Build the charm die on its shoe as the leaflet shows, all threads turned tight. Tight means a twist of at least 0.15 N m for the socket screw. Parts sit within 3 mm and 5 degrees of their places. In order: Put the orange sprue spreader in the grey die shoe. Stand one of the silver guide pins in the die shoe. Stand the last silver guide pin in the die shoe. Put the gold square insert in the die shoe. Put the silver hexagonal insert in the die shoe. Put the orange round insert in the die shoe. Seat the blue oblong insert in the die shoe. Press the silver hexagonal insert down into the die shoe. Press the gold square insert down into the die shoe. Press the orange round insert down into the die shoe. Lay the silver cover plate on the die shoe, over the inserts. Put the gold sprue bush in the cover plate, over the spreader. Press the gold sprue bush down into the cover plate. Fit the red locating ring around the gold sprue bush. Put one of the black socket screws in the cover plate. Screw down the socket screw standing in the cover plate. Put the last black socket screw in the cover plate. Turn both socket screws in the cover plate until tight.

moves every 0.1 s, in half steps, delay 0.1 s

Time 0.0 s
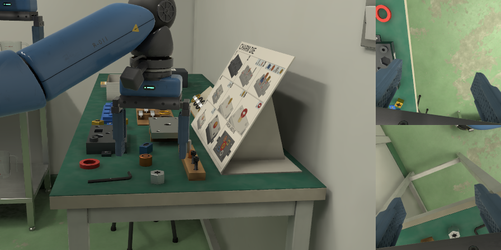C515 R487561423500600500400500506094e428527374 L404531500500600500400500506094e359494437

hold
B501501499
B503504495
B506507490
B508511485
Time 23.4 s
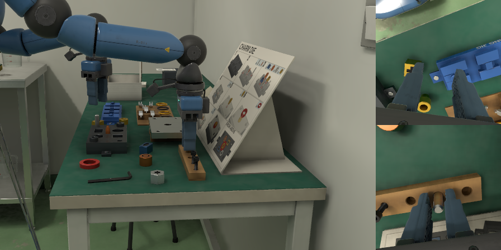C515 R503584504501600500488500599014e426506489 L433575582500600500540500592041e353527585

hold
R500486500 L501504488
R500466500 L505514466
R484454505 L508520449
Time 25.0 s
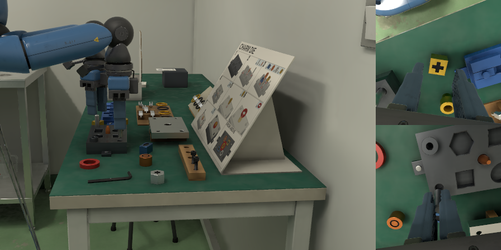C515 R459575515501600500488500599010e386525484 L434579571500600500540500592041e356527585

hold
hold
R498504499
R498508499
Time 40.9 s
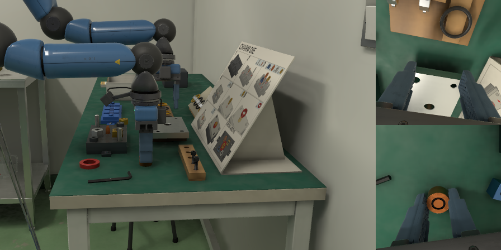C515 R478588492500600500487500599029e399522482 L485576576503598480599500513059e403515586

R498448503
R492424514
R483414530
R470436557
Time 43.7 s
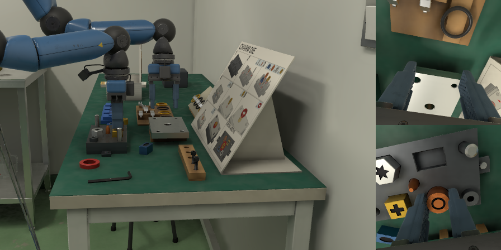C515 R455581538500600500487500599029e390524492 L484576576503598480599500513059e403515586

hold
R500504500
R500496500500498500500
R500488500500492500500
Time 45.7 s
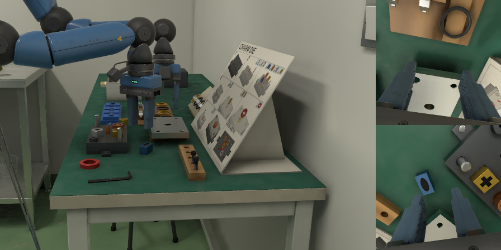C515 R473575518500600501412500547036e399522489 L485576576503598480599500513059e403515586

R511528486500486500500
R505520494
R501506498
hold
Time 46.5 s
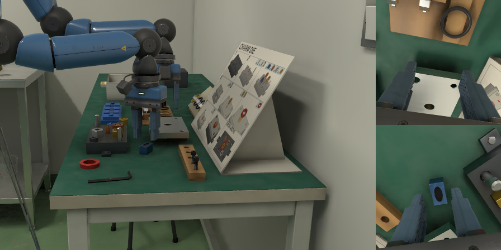C515 R476583514500600500405500532036e400521488 L485576576503598480599500513059e403515586

R500526500
R499514502
hold
hold
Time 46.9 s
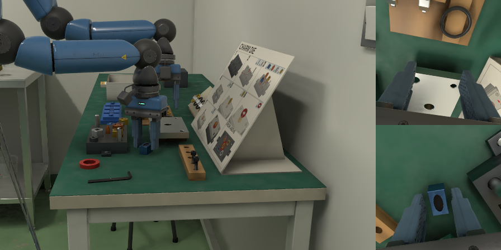C515 R476588514500600500405500532036e401521488 L485576576503598480599500513059e403515586

R500498500500500500464
hold
R500500500
hold
hold
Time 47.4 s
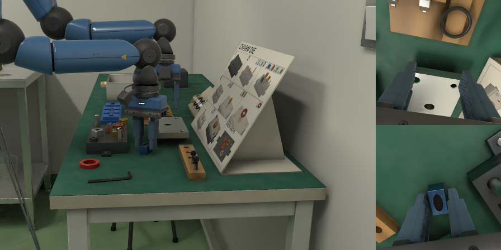C515 R476587514500600500405500532028e401521488 L485576576503598480599500513059e403515586

hold
R498496499
R498480499500496500500
R500458500500492500500
R495434504500486500500
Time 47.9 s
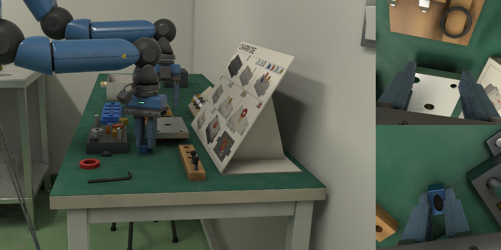C515 R476586514500600500405500530020e400521488 L485576576503598480599500513059e403515586

R484420511500480500500
R461432526500474500500
R437454541500474500500
R426478549500476500500
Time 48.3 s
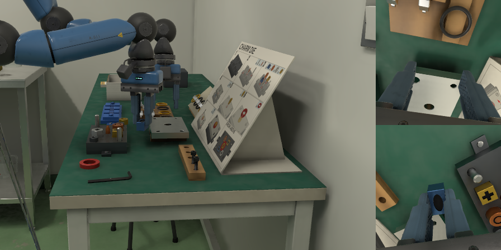C515 R472571517501600500401500516020e397522488 L485576576503598480599500513059e403515586

R421492553499478502500
R419500555499480502500
R421504553500480500500
R427520548502480501500
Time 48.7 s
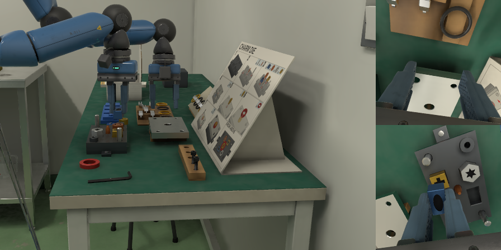C515 R455568528501600500400501499020e387525488 L485576576503598480599500513059e403515586

R439536539502484501500
R462544524502490501500
R484542511
R498526503500500500500
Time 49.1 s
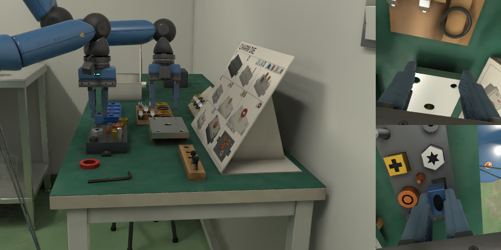C515 R442575536500600500401500487020e380526486 L485576576503598480599500513059e403515586

hold
hold
hold
R500502500
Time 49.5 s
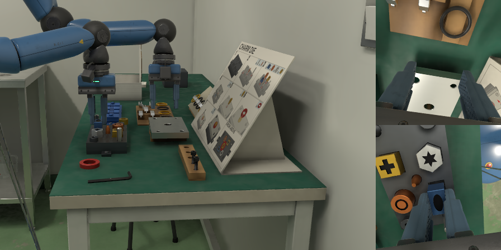C515 R442578537500600500401500487020e380526486 L485576576503598480599500513059e403515586

R500506500
R500508500500498500500
R500510500
R500512500
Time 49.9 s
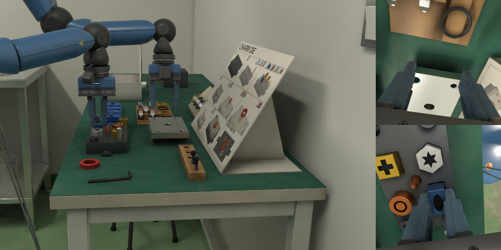C515 R442580537500600500401500486020e380526486 L485576576503598480599500513059e403515586

R500512500
R500508500
hold
hold
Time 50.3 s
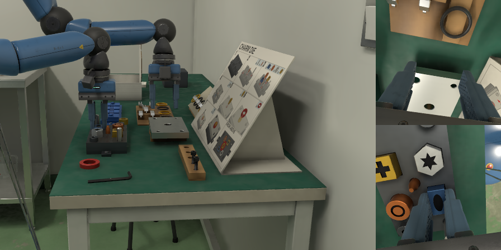C515 R442582537500600500401500486020e380526486 L485576576503598480599500513059e403515586

R500500500500500500510
R500500500500500500507
hold
hold
R498496499
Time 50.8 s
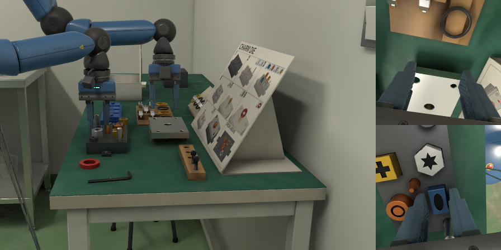C515 R442582537500600500401500486030e380526486 L485576576503598480599500513059e403515586

R498490499
R498482499
R500478500
R500478500
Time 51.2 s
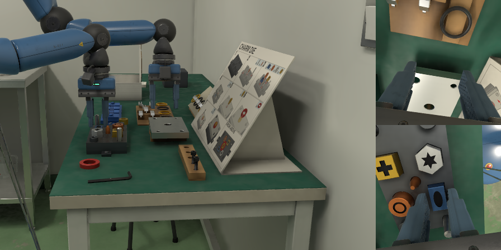C515 R442580537500600500401500486027e380526486 L485576576503598480599500513059e403515586

hold
R500496500
R500498500500500500482
hold
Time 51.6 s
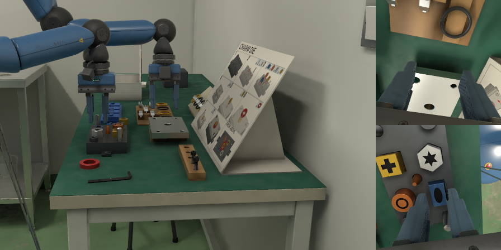C515 R442577537500600500401500486027e380526486 L485576576503598480599500513059e403515586

hold
hold
hold
hold
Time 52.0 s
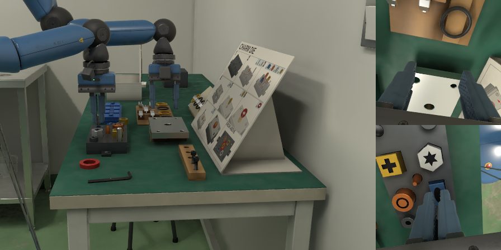C515 R442577537500600500401500486008e380526486 L485576576503598480599500513059e403515586

R500502500
R500514500
R500526500
R500526500
R498518499
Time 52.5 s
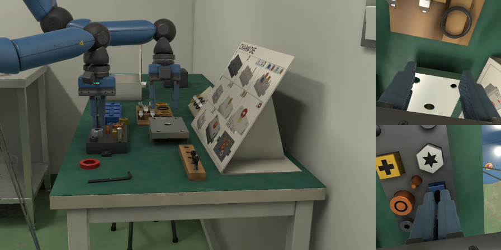C515 R442580537500600500401500486008e380526486 L485576576503598480599500513059e403515586

R500518500
R500524500
R500528500
hold
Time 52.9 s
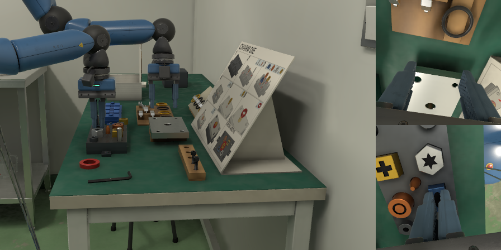C515 R442581537501600500401501486009e380526486 L484576576503598480599500513059e403514586

R498510499
R499492494
R503480470
R506476445
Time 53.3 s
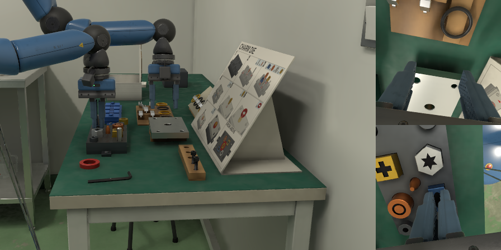C515 R442581536500600500401500486008e380526486 L485576576503598480599500513059e403515586

R504488438
R504500448
R503514470
R503524492
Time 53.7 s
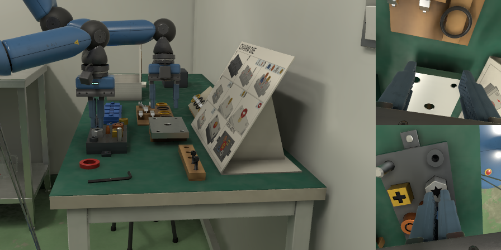C515 R443578526500600500401500486008e376527482 L485576576503598480599500513059e403515586

R502524501
R502526501
R502528501
R502532501
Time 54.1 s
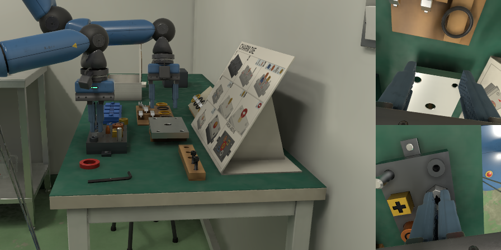C515 R443580523501600500401501486008e376527481 L484576576503598480599500513059e403514586

R502534501 L504502501500500500500
L504502501
R502512501
R506492502
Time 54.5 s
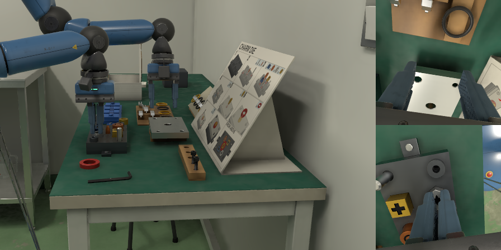C515 R443581523500600500401500486008e376527481 L484576576503598480599499513059e403515586

R531480505
R554476508
R557486507
R548500506
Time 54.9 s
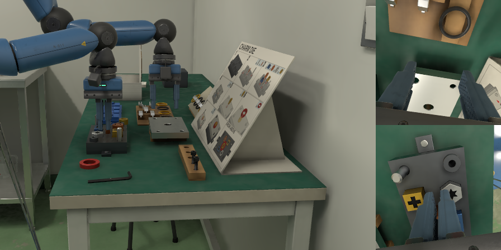C515 R450578524500600500401500486008e381526484 L485576576503598480599500513059e403515586

R526514505
R509524502
R500522500
R500524500
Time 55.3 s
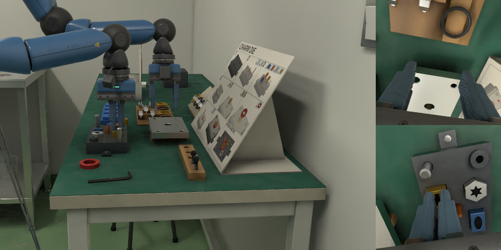C515 R456580525500600500401500486008e386525487 L485576576503598480599500513059e403515586

R501528498
R501528498
R501528498
hold
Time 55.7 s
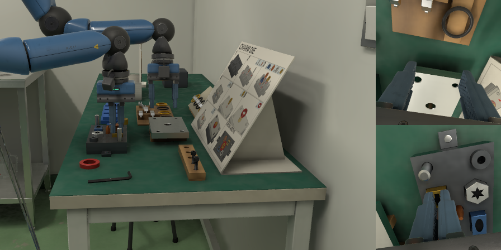C515 R456581525501600500401501486008e387525487 L484576576503598480599499513059e403515586

R501510498
R500490503
R496480529
R491476556
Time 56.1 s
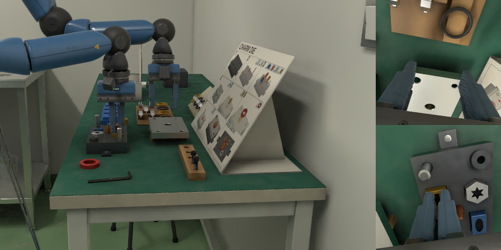C515 R456580525500600500401500486008e386525487 L485576576503598480599500513059e403515586

R489486562
R489500552
R495514531
R500524510
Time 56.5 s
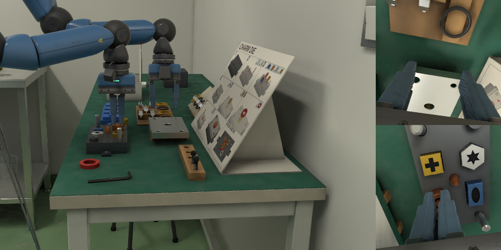C515 R455578537500600500401500486008e389524491 L485576576503598480599500513059e403515586

R503524500
R502524497
R502526497
R503530500
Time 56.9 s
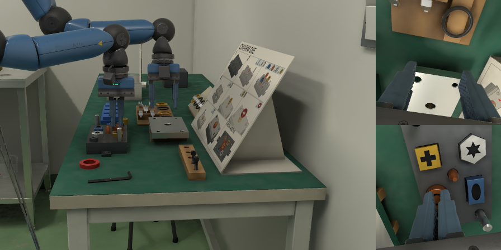C515 R454580539500600500401500486008e390524492 L484576576503598480599500513059e403515586

R503530500
R504532498
hold
hold
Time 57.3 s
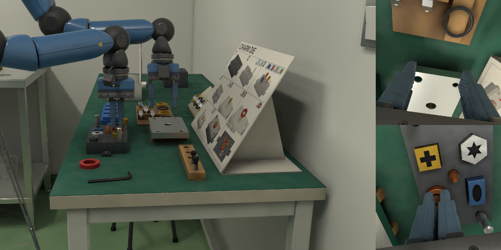C515 R454581539500600500401500486008e390523492 L484576576503598480599499513059e403515586

hold
R502508497
R508486496501500498513
R539474484506500499500
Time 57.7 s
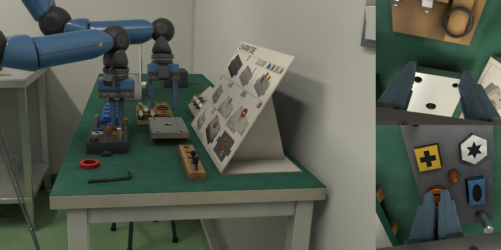C515 R454581539500600500401500486008e390524492 L484576576503598480599500513059e403515586

R570472470512500501528
R586482462516500502500
R594492460516500502528
R600498460516500502500
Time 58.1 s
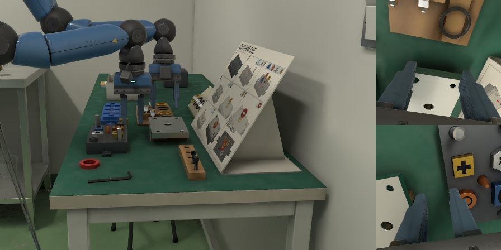C515 R468576533499600508401500486036e397522492 L485576576503598480599500513059e403515586

R596500462514500501509
R578500469513500500500
R557498477510500500500
R530498487
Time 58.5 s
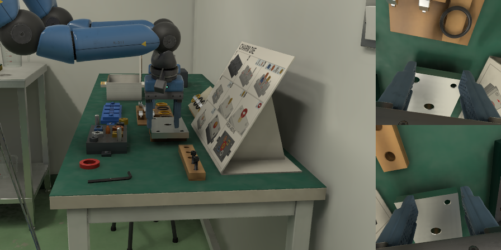C515 R488576525497598519401500486060e413515491 L485576576503598480599500513059e403515586

hold
hold
hold
R500514503 L501514498
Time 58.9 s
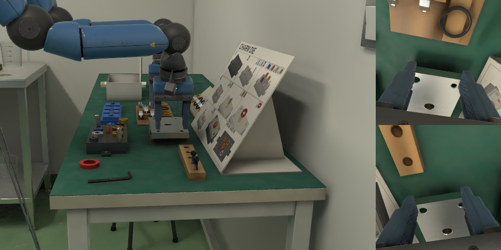C515 R492576524497598521401500486060e416513490 L485576576503598480599500513059e403515586

R500530503 L502530497
R499540502 L502542497
R499544502 L500544497
R499536504 L499536494
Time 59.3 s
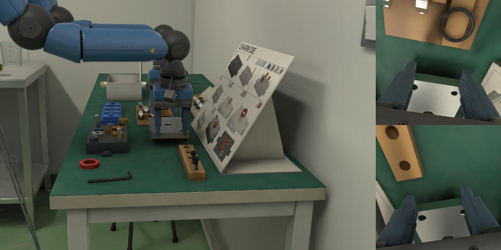C515 R492582524497598521401500486060e417513491 L485582576503598480599500513059e404514586

R498522509 L500524493
R496510512 L500510490
R496502515 L501502486
R498500516 L502500484
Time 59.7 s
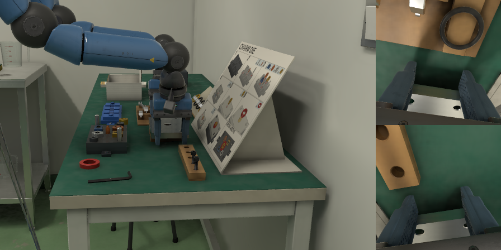C515 R491587526497598521401500486060e418512492 L485588574503598480599500513059e405514585

R497498520 L503498480
R496488522 L503488480
R496472522 L501474478
R494442521 L501444476
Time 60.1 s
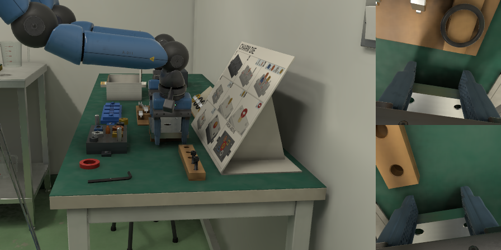C515 R491587526498598518401500487060e418512492 L485587574502598482599500513059e405514585

R486420515 L493420472
R454432501 L459430457
R421456486 L427454443
R404476478 L409476435
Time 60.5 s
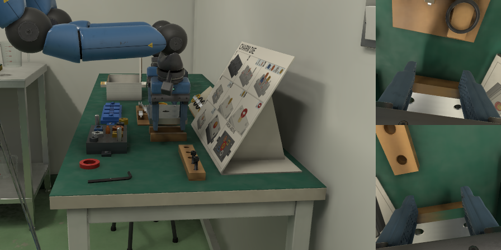C515 R490577525498598517401500487060e412516491 L484578573502599483599500513059e400517584

R401486476 L409484432
R401494476 L409490432
R407494478 L413492435
R421492486 L429492442
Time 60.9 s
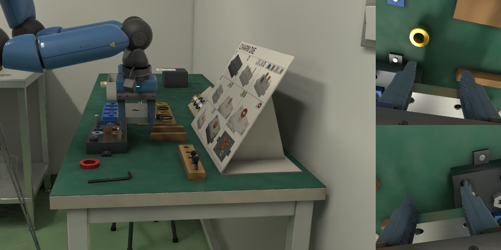C515 R467575514498598517401500487060e392524484 L461575562502599484599500513059e381524582

R439492495 L447490451
R456492502 L462488457
R468492506 L475488464
R480490513 L488488469
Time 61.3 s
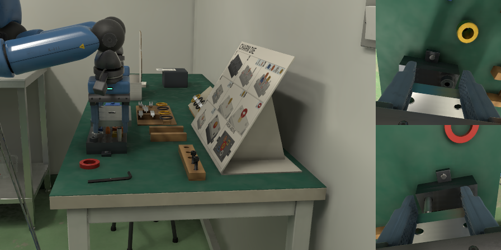C515 R455575508498599517401500487060e378527480 L449576557502599484599501513059e369526582

hold
hold
hold
R497498520 L507492478
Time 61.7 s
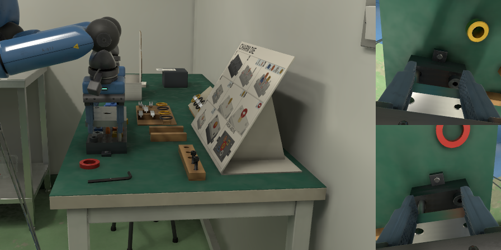C515 R452575507498599517401500487060e376527479 L446576555501599484599501513059e367526583

R497504520510502500500 L507500478
R497508520 L505504476
R497510520 L505508476
R497516520 L504512478
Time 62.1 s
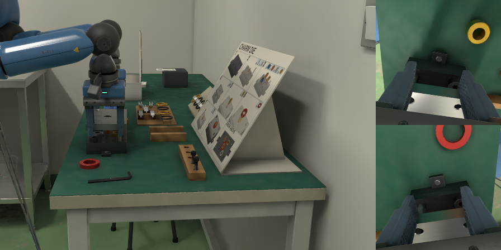C515 R452577507498599517401500487060e376527479 L446578555501599484599501513059e367526583

R497518520 L504516478
R497516520 L504512478
R497510520 L504508478
R497506520 L504506478
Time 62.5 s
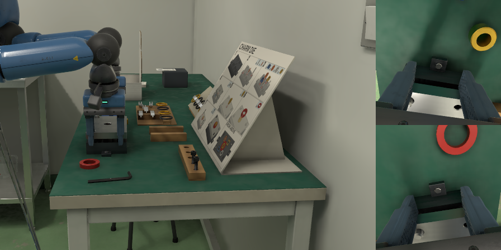C515 R452583507498599517401500487060e375527479 L446583555501599484599501513059e367526583

L504506478491500498500
hold
hold
R498504513 L502500487
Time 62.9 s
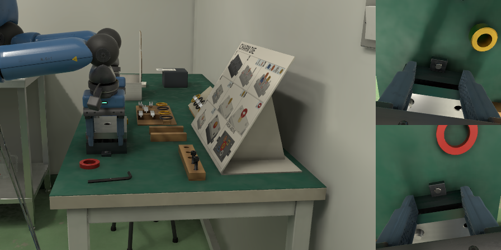C515 R452583507498598518401501487060e375527479 L446583555502598483599500513059e367526583

R499502504 L501498496
R501502496504500501500 L499498504
R502496487 L498492513
R502474484 L495474516
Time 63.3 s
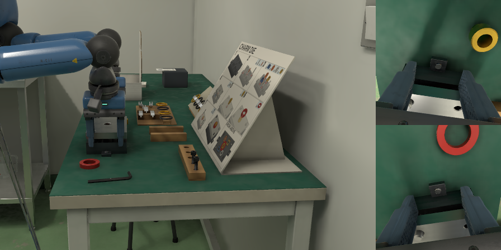C515 R452583507498598520401500487060e375527479 L446584555503598480599500513059e366527583

R499456484500502500500 L499458514500498500497
R496460482497512500500 L504462518504488501500
R494476478494524501500 L512474524508478503500
R492488477493532502500 L518486526511472506500
